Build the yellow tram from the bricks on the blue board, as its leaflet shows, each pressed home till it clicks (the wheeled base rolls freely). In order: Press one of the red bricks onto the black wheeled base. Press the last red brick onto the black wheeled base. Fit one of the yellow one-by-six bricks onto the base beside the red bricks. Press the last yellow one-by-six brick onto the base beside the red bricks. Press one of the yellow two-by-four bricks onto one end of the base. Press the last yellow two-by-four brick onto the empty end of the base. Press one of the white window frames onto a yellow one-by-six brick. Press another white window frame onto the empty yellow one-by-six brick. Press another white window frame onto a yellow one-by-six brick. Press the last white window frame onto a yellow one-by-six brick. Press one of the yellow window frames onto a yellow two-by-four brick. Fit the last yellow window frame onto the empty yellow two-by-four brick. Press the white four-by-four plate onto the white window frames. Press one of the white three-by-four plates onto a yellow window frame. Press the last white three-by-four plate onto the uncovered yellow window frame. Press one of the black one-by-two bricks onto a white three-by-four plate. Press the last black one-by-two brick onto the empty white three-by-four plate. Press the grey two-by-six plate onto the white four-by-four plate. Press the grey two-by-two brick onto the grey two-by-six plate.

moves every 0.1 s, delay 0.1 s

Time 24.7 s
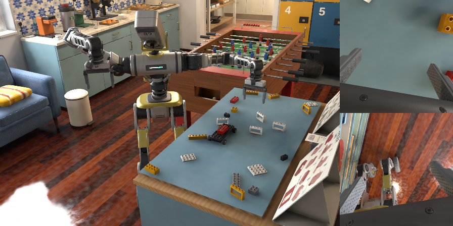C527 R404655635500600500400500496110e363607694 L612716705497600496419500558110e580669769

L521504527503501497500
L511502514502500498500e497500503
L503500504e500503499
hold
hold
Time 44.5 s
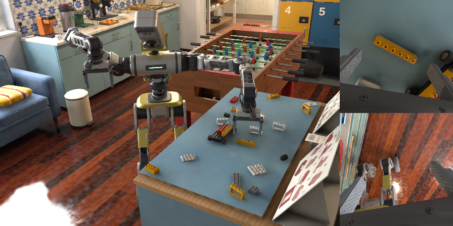C527 R403655636500600500400500497110e363607695 L581715607500600500402500521110e586651678

L500509500500518500500
L500506500500509500500
hold
L500500500500500500500
hold
L500502500
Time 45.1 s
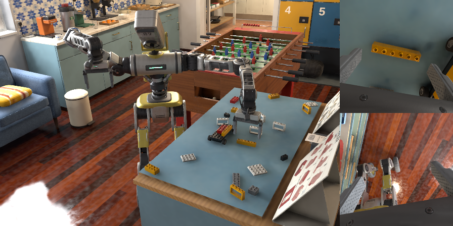C527 R403655636500600500400500497110e363607695 L581717607500600500412500548110e586653678

L500511500
L500521500
L500523501
L500520500
L500513500
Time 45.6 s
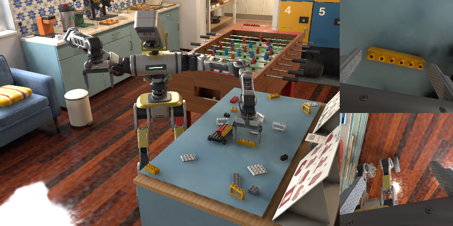C527 R403655636500600500400500497110e363607695 L581726607500600500412500548110e585655677

L500507500
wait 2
L500500500500500500460
L500500500500500500460
L500500500500500500460
hold
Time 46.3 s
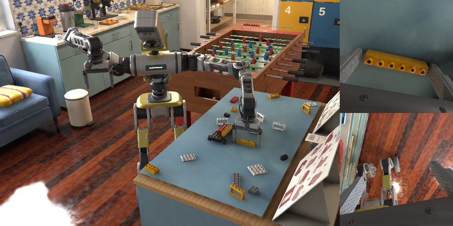C527 R403655636500600500400500497110e363607695 L581728607500600500412500548110e585657677

L500500500500500500460
L500500500500500500490
L500500500500500500490
L500500500500500500490
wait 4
L499484501
L497469502500497500500
L490464508500486500500
